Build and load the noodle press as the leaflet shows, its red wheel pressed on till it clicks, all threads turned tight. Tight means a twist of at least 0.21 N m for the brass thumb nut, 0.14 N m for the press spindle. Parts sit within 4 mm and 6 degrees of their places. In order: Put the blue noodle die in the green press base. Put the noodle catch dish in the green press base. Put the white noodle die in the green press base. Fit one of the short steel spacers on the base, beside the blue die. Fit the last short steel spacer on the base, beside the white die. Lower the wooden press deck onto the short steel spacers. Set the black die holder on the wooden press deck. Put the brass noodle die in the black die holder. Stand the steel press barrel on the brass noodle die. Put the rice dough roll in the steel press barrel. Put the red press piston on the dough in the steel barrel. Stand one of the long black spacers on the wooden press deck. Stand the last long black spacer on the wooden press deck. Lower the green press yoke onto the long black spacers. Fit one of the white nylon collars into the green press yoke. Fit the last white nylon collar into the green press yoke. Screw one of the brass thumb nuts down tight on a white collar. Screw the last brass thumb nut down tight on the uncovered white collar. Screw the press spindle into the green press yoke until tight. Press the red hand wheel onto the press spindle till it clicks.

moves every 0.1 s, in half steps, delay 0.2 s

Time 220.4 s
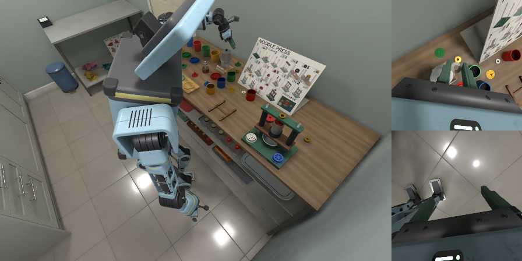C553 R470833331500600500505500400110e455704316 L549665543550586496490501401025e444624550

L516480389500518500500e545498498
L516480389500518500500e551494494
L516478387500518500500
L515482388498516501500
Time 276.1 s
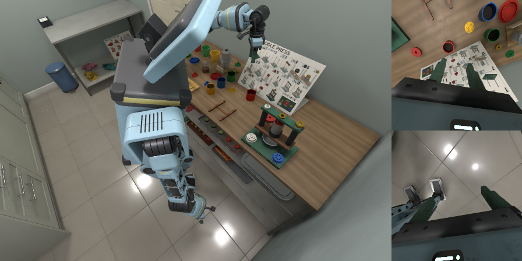C553 R479833328500600500513500401110e466704312 L561649483502600499501501600048e497615523

hold
hold
hold
L492476506500488500500
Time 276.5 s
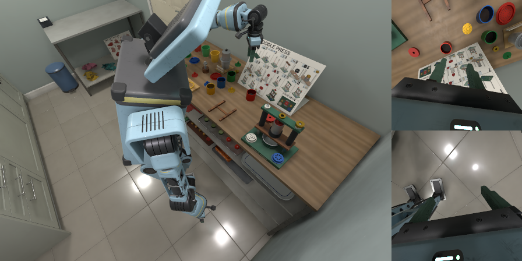C553 R480833329500600500514500401110e466704312 L561650484501600499500500600048e496615523

L483458514500470500500e482466510
L465478527500442500500e462472526
L450518540500418500500e448502541
L444540546500406500500e441522545
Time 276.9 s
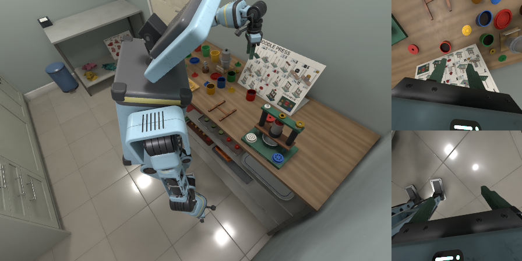C553 R480833329500600500514500401110e466704312 L559645486502600500489501599048e494612524

L444550546498404501500e438524543
L449550545498406501500e437522539
L453550547500404500500e438520533
L468548552500404500500
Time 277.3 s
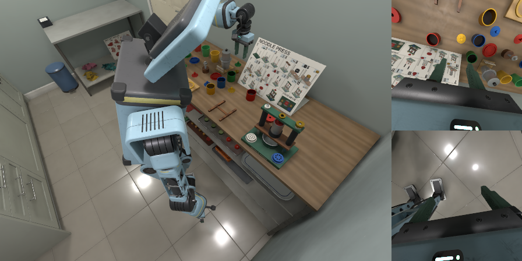C553 R480833329500600500514500401110e466704312 L547652495502600500430501571048e481614534

L487544558500404500500
L507546563498404501500
L522542567500404500500
L529540570500404500500
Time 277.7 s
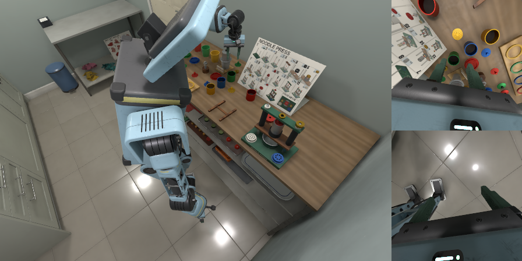C553 R480833329500600500514500401110e466704313 L540662507502600500400502506048e470619540

L532540570500406500500
L535540571500406500500
L535542571500406500500
L535552568500408500500
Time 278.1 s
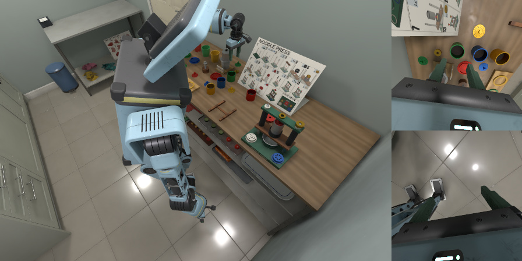C553 R480833329500600500514500401110e466704313 L546672522501600500422501437048e470622540

L530564562500416500500
L522578543502440499500
L513584525502464499500
L507570510502484499500e513518494
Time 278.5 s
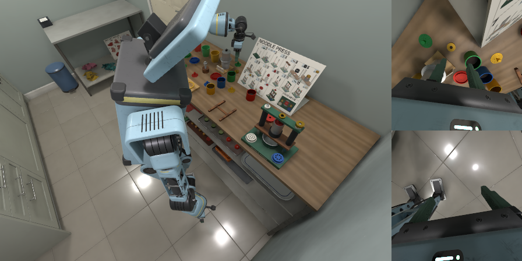C553 R480833329500600500514500401110e466704313 L553683537500600499480499402048e476626537

L502550503
L502524499
L500506500500500500500
L500500500
